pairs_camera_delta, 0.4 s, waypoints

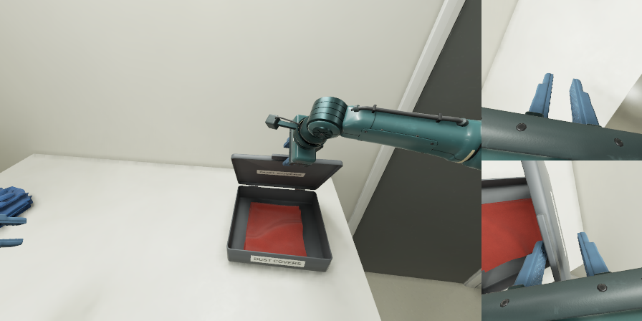R 130 -18 591, -13 29 95, 9 -95 30, 42. L -387 121 363, 31 29 91, 17 92 -35, 24. Base. Head -11 34. Camera 1449, 0 -82 -57

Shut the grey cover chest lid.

R: position x=-2 y=+9 z=-3 rotation rx=+0.5 ry=+0.4 rz=+0.3 grip=-1 | L: position x=+0 y=+0 z=+0 | base forward=+0 left=+0 turn_left=+0.0 | head pan=-0.1 tilt=+0.2
